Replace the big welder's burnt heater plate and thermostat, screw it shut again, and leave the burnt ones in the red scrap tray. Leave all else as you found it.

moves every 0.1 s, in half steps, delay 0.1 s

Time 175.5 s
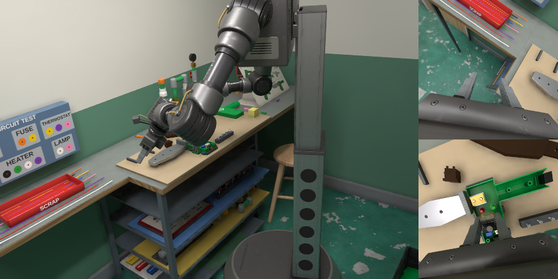C523 R468670668487598512568500573030e550618683 L424647566445582515526500597050e481586490

R511538491
hold
hold
hold
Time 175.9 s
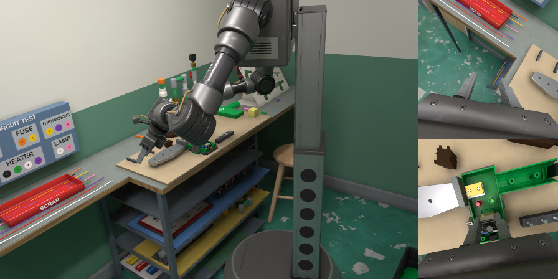C523 R472676665486598511562500578030e553618685 L424647566445582515526500597050e481586490

R503498500
R501510499
R500528500
R499540499e486496512
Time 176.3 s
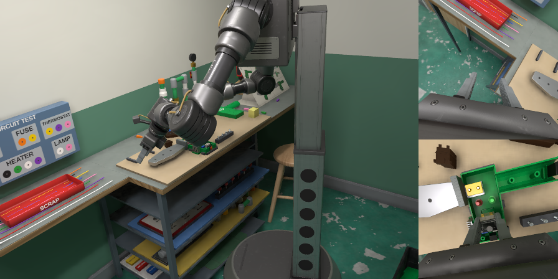C523 R473677665486598511562500578030e553618685 L424647566445582515526500597050e481586490

R497540500e486496512
R500532500e488498510
R503528500e493500504
R500522500e495498506
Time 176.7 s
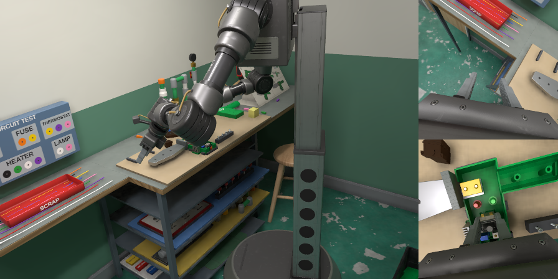C523 R473684664486598511562500578030e551617687 L424647566445582515526500597050e481586490

R500524500e494498503
R500526500e495498506
Re496500507
hold
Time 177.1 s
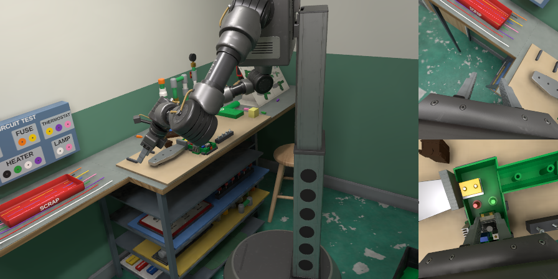C523 R472684665486598511562500578030e550617687 L425647566444582515526500597050e481585490

R501526501499500499500
hold
hold
R501514501
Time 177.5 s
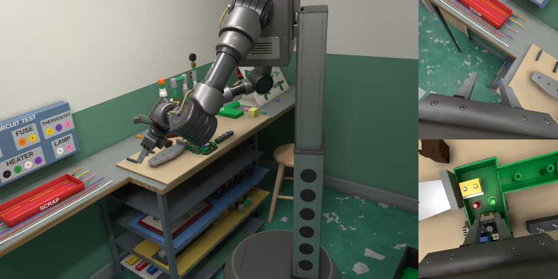C523 R472684665486598511562500578030e550617687 L424647566444582515526500597050e481586490

R500502500499500499514
R500500500
hold
hold
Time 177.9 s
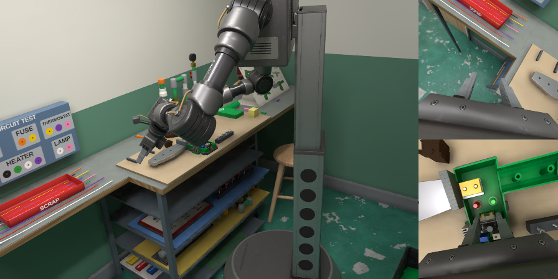C523 R472684665486598511562500578041e551617687 L424648566445582515526500597050e481586490

R501494499
R501474499
R500452500500500500540
R500430500500500500540
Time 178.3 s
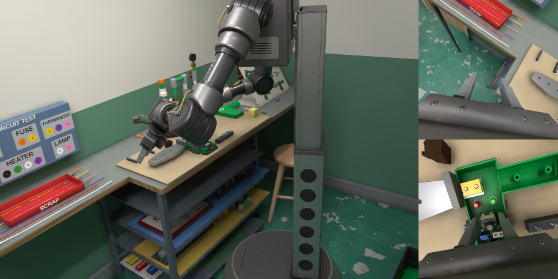C523 R472681664486599510562500578051e551617686 L424647566444582515526500597050e481586490

R501420501500500500540
R500426500500500500528
R501444501
R500468500
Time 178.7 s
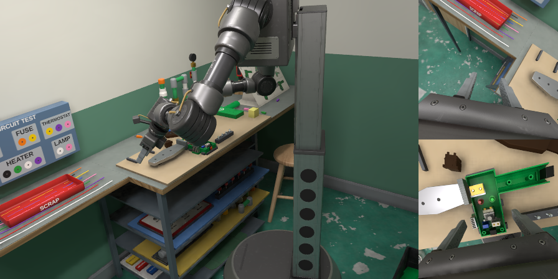C523 R473668665486599510562501578100e554618682 L424647566445582515526500597050e481586490

hold
hold
R500500500
hold
R499500501
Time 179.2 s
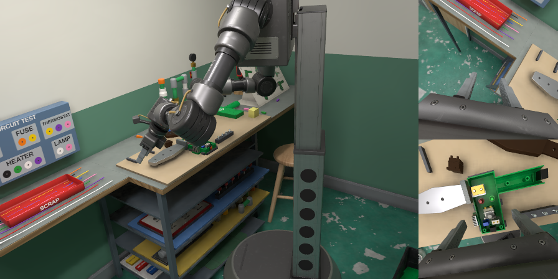C523 R473665665486599510562500578100e554618680 L424647566445582515526500597050e481586490

R496500513
R491502530503500500500
R488502554
R482504579504500498500
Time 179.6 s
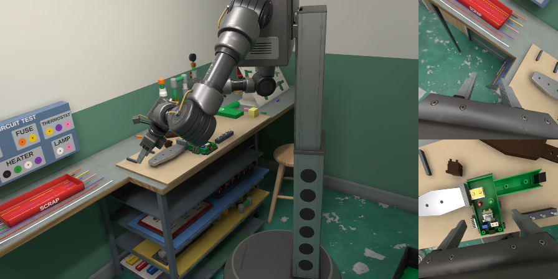C523 R472665668487598511562500578100e554618680 L424647566445582515526500597050e481586490

R481504603504500498500
R485504622506502497500
R491502642506502497500
R500502656506502497500
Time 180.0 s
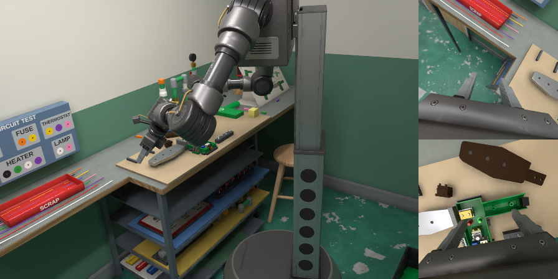C523 R469666684488598513562497578100e552618682 L424647566445582515526500597050e481586490

R510502668504500496500
R525500673504500496500
R539500675
R554502668501502499500
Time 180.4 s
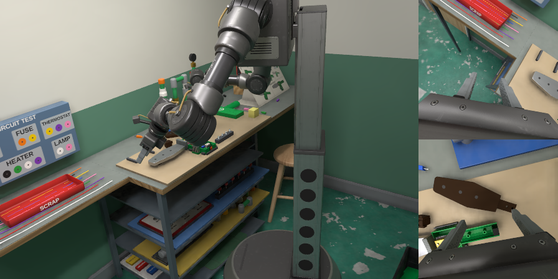C523 R471666718491598516563494578100e549617686 L424647566445582515526500597050e481586490

R568504662
R578504649499502499500
R587506636497500500500e498496523
R591508617e501496517
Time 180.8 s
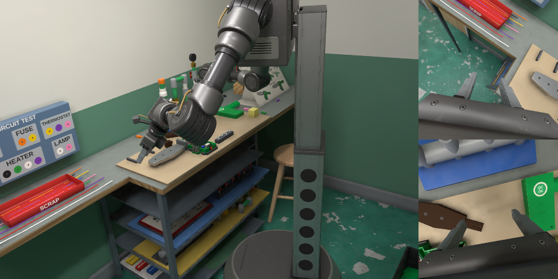C523 R484667748491599515563494577100e548616691 L424647566445582515526500597050e481586490

R590512597497500503500
R588512582497500503500
R582512565497500503500
R570512551499500504500
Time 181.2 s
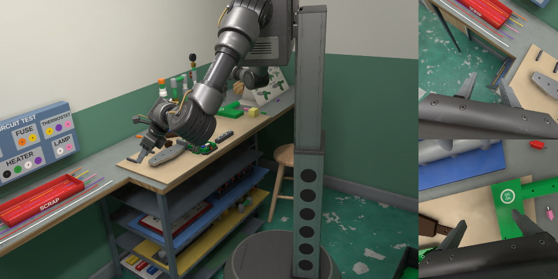C523 R500669765489599512563498578100e547615694 L424647566445582515526500597050e481586490

R557510536
R545508525500500503500e500500503
R529506516499500501500
R514504508
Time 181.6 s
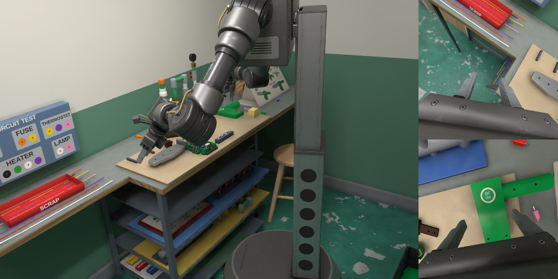C523 R511671772487598511563500578100e548615696 L424647566445582515526500597050e481586490

hold
hold
hold
R503520500
R503542500
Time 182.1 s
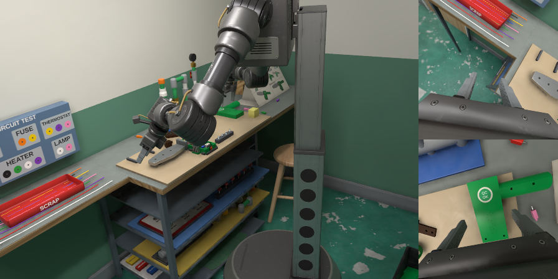C523 R512671773486599511563500578100e547615696 L424647566445582515526500597050e481586490

R504558501
R501558501
R501554501501502501500
R500548500
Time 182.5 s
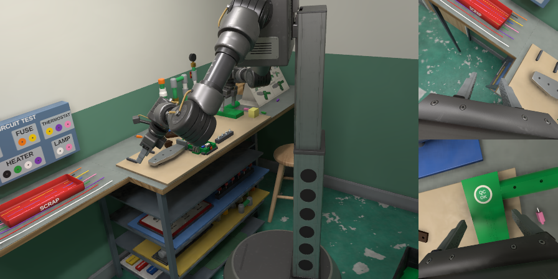C523 R512680773487599511563500578100e550615698 L424647566445582515526500597050e481586490

R500530500
hold
hold
hold
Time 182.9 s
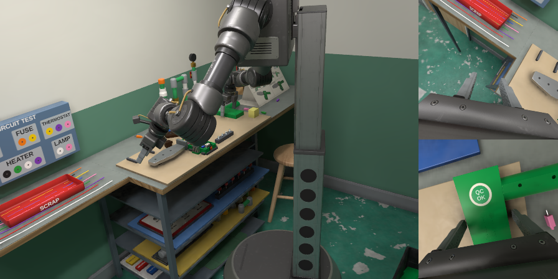C523 R512687773486598511564500577100e552614700 L424647566445582515526500597050e481586490

R499500499500500500460
R499500499500500500460
R500500500500500500460
hold
R500500500500500500460
